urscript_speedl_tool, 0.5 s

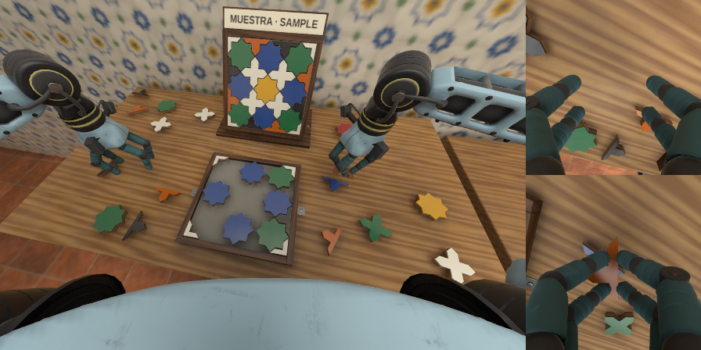R 215 371 266, 1 100 0, 95 -1 31, 5, tips 19 -11 130, 19 10 131, -19 11 130, -19 -10 130. L -342 372 276, 1 100 0, 98 -1 19, 62, tips 19 39 131, 19 -39 131, -19 -39 131, -19 39 131. Base. Head 0 57. Camera 439, 0 84 54, 100 0 0

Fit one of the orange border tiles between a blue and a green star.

speedl(in_tool([-0.002, -0.175, 0.000, -0.01, 0.01, -0.05]), a=5) # right
rq_move(255) # right
set_thumb([0.000, 0.000, 0.000]) # right
set_index([0.000, 0.000, 0.000]) # right
set_middle([0.000, 0.000, 0.000]) # right
set_ring([0.000, 0.000, 0.000]) # right
speedl(in_tool([0.109, -0.178, 0.001, 0.00, 0.00, -0.17]), a=5) # left
rq_move(112) # left
set_thumb([0.000, 0.000, 0.000]) # left
set_index([0.000, 0.000, 0.000]) # left
set_middle([0.000, 0.000, 0.000]) # left
set_ring([0.000, 0.000, 0.000]) # left
set_base([0.000, 0.000, 0.000])
set_head([0.00, 0.00])
